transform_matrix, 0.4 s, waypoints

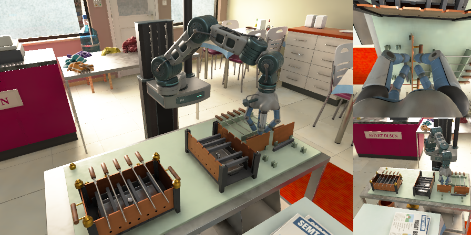R 620 89 132, 0 0 -100, -71 70 0, 25, tips 0 -22 157, 22 0 157, 0 22 157, -22 0 158. Base. Camera 1156 -561 623, -78 40 -49, 48 88 -3
matrix: -0.705 -0.709 0.004 0.620 -0.709 0.705 0.002 0.089 -0.005 -0.002 -1.000 0.132; gripper: 0.025; thumb: 0.000 -0.022 0.157; index: 0.022 0.000 0.157; middle: 0.000 0.022 0.157; ring: -0.022 0.000 0.158
base: 0.000 0.000 0.000

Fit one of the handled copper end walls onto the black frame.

matrix: -0.705 -0.710 0.002 0.620 -0.710 0.705 0.001 0.089 -0.002 0.000 -1.000 0.090; thumb: 0.000 -0.022 0.158; ring: -0.022 0.000 0.157
